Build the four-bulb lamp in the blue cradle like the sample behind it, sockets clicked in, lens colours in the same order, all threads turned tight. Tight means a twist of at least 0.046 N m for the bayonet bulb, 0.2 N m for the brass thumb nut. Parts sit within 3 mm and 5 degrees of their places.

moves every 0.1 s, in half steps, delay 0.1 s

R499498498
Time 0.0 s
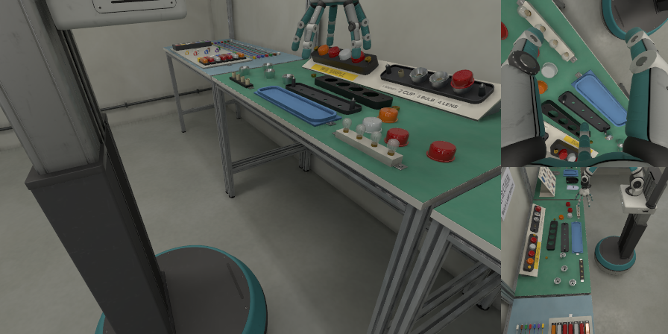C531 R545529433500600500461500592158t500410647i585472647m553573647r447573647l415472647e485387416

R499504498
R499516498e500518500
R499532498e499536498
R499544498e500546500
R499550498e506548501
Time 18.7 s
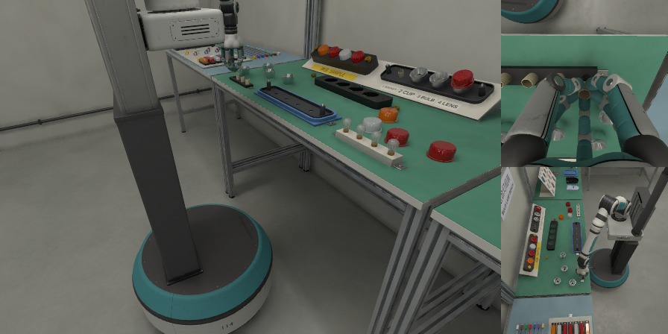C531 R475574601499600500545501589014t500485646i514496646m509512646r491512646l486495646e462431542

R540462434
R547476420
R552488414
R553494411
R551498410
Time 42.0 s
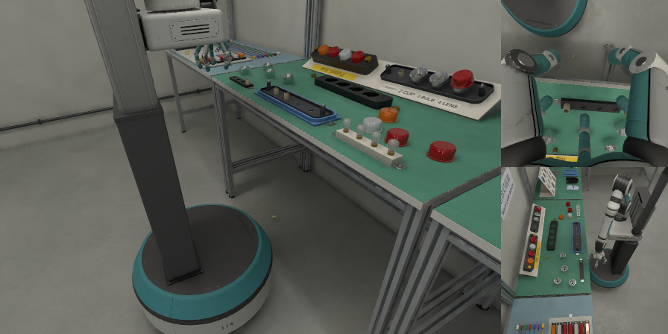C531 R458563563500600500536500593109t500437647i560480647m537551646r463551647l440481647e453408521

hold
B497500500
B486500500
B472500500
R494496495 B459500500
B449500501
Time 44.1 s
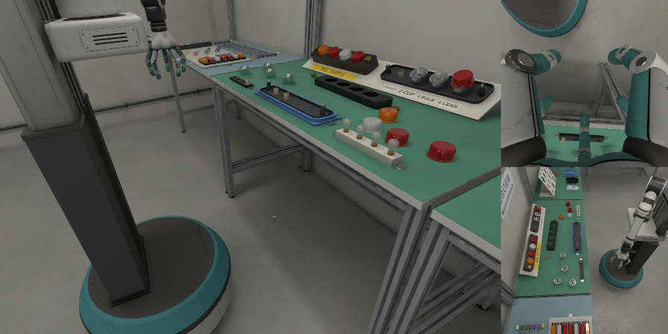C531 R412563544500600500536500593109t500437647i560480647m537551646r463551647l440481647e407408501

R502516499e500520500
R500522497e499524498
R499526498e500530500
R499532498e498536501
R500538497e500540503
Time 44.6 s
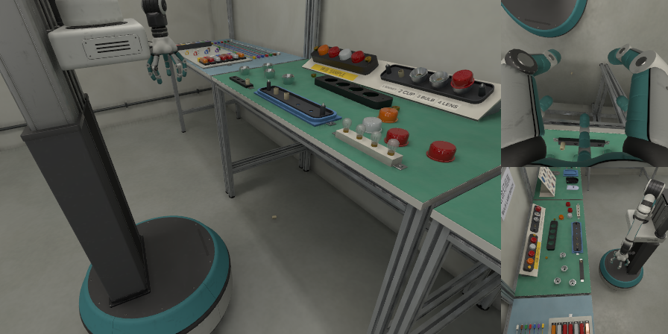C531 R412569544500600500536500593109t500437647i560480647m537551646r463551647l440481647e407415501

R500544497e501544507
R500546497e500546510
R500544500e501544507
R500538500e498540501
R500538497e500540500
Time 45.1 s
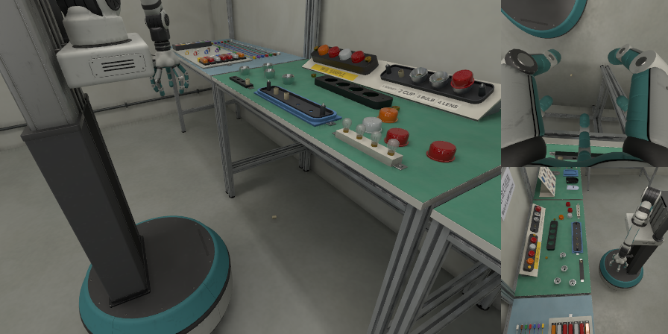C531 R412581544500600500536500593109t500437647i560480647m537551646r463551647l440481647e407425503

R499538496e498540501
R500536497e500540500
R499536498e500540500
R499538498e500542503
R502538499e500540503
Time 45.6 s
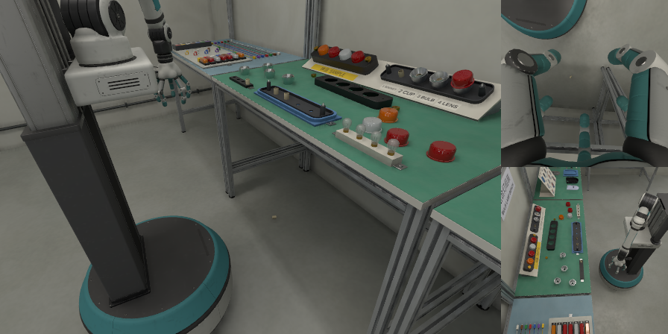C531 R412592544500600500536500593109t500437647i560480647m537551646r463551647l440481647e407436502

R502536499e500540500
R500538497e498542501
R499538498e498542501
R499538498e500540500
R500540497e500542503
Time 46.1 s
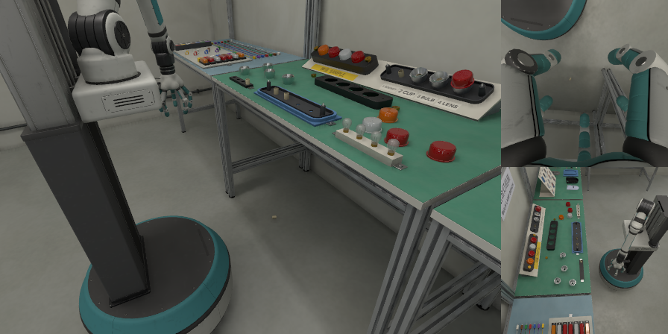C531 R412604544500600500536500593109t500437647i560480647m537551646r463551647l440481647e407449503

R500540497e500542503
R500538500e500540500
R500536500e499540498
R500540497e498542501
R500540497e500542503
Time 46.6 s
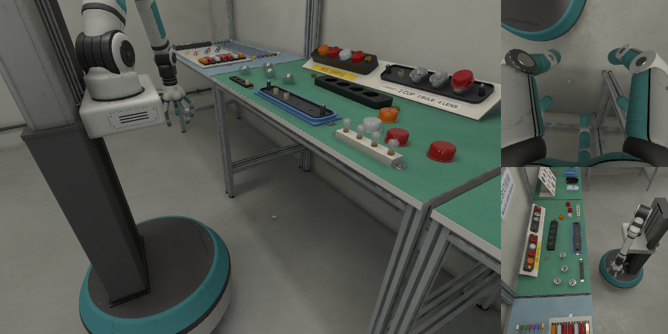C531 R412614544500600500536500593109t500437647i560480647m537551646r463551647l440481647e407458502

R499538498e498540501
R500536500e500540500
R500540497e500542503
R500538497e500540503
R500536497e498538501
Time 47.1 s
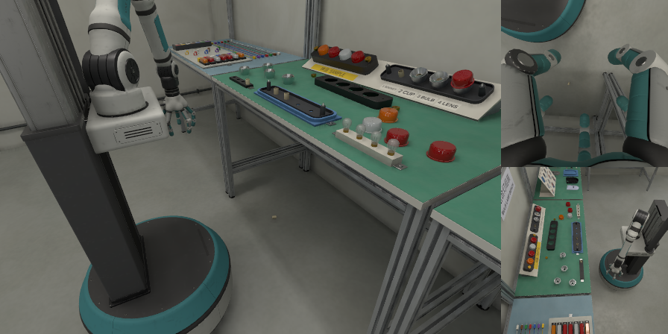C531 R412626544500600500536500593109t500437647i560480647m537551646r463551647l440481647e407472503

R500534500e500538500
R500534500e499538498
R500536500e500540500
R500540497e500542503
R500540497e500542503
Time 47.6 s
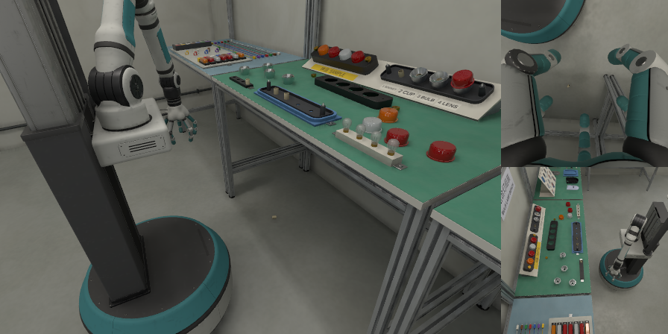C531 R412636544500600500536500593109t500437647i560480647m537551646r463551647l440481647e407480502

R500538497e500540500
R500538500e500540500
R500538500e498542501
R499540498e498542501
R499540498e500542500
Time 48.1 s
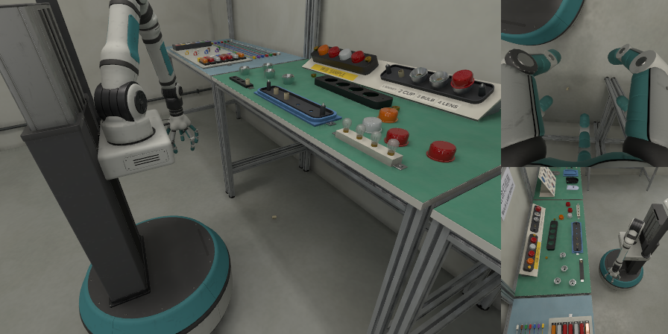C531 R412648544500600500536500593109t500437647i560480647m537551646r463551647l440481647e407494503

R500540497e500544503
R502538499e501540502
R500536500e500538500
R500530500e498536494
R499524498e498530491
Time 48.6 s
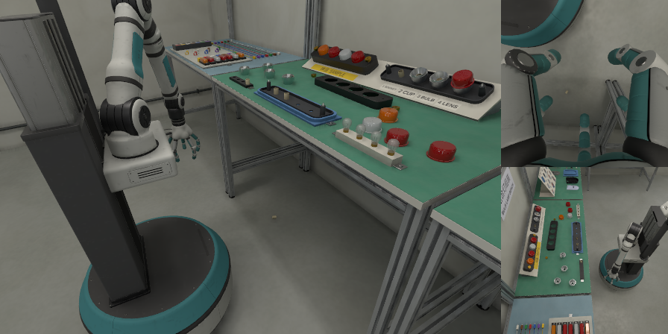C531 R412659544500600500536500593109t500437647i560480647m537551646r463551647l440481647e407504502

R500518497e499522496
R502510499e500514500
R500506500e500508503
R499502498
hold
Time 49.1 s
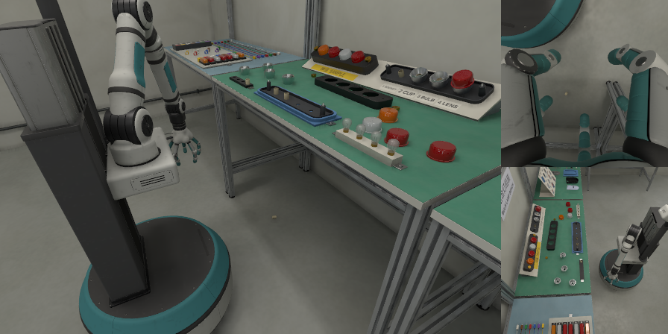C531 R412663544500600500536500593109t500437647i560480647m537551646r463551647l440481647e407508501

hold
R523506500500502500500
R547514502500504500500
R570522502500506500500
R585528502500508500500
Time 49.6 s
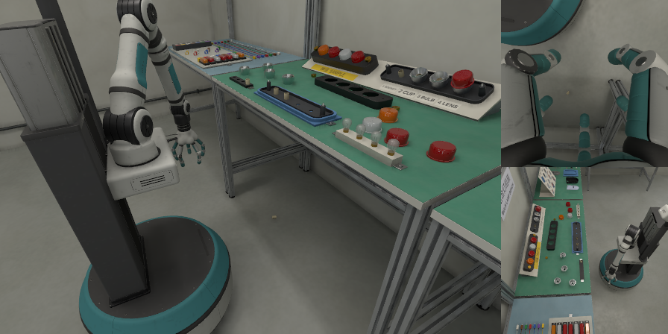C531 R421666544500600500539500592109t500437647i560480647m537551646r463551647l440481647e412510503

R594530503502510499500
R590528501502510499500
R570520502500508500500
R547514502
R524506499
